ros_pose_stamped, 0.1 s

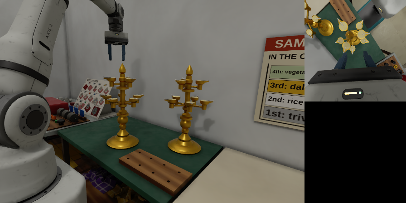R 527 203 416, -11 -16 -98, -82 57 0, 51. Camera -26 -438 369, 78 59 -20, 61 -79 3
pose: {position: {x: 0.5268, y: 0.2027, z: 0.4158}, orientation: {x: 0.459, y: -0.883, z: 0.046, w: 0.088}}
gripper: {position: 0.0513}

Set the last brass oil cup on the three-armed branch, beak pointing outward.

pose: {position: {x: 0.5126, y: 0.2265, z: 0.4496}, orientation: {x: 0.459, y: -0.883, z: 0.045, w: 0.089}}
